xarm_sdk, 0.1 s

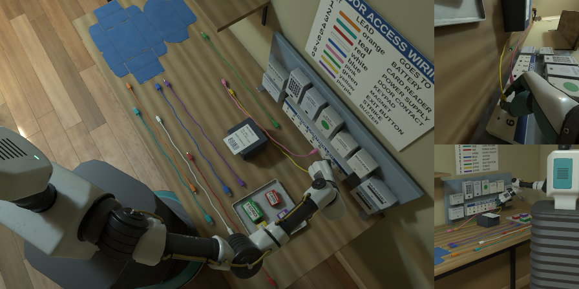R 531 -580 65, 65 -31 -69, 40 91 -3, 0, tips 16 38 124, 16 59 126, 7 45 63, -10 43 56, -22 42 51. Base. Camera 68 -445 1216, 29 21 -93, 49 -87 -5
arm.set_servo_cartesian([531.3, -579.7, 65.5, -177.9, 46.0, 157.7])
arm.set_gripper_position(0)
arm.move_thumb(15.9, 37.5, 124.1)
arm.move_index(15.7, 58.9, 125.7)
arm.move_middle(6.9, 44.7, 62.8)
arm.move_ring(-10.1, 43.1, 55.8)
arm.move_little(-21.8, 41.8, 50.7)
base.move(0.0, 0.0, 0.0)

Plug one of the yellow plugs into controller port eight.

arm.set_servo_cartesian([535.6, -582.0, 66.9, -177.6, 46.3, 158.1])
arm.move_thumb(17.5, 66.9, 110.1)
arm.move_index(22.1, 27.5, 109.8)
arm.move_middle(6.9, 44.8, 62.7)
arm.move_ring(-10.1, 43.6, 55.1)
arm.move_little(-21.4, 41.8, 50.7)
